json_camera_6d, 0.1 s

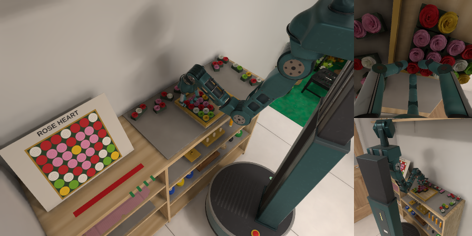R 52 -86 1281, 0 66 75, 46 67 -58, 30, tips 0 -22 152, 19 11 152, -21 12 152. Base. Camera 1731, 0 -65 -76
{"arm": {"position": [0.052, -0.086, 1.281], "rotation": [0.888, -0.345, 0.303, 0.459, 0.670, -0.583], "gripper": 0.030, "thumb": [0.000, -0.022, 0.152], "index": [0.019, 0.011, 0.152], "middle": [-0.021, 0.012, 0.152]}, "base": [0.000, 0.000, 0.000]}

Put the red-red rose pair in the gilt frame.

{"arm": {"position": [0.052, -0.087, 1.279], "rotation": [0.888, -0.345, 0.304, 0.459, 0.670, -0.583], "gripper": 0.032, "thumb": [0.000, -0.024, 0.152], "index": [0.020, 0.012, 0.152], "middle": [-0.022, 0.013, 0.152]}, "base": [0.000, 0.000, 0.000]}
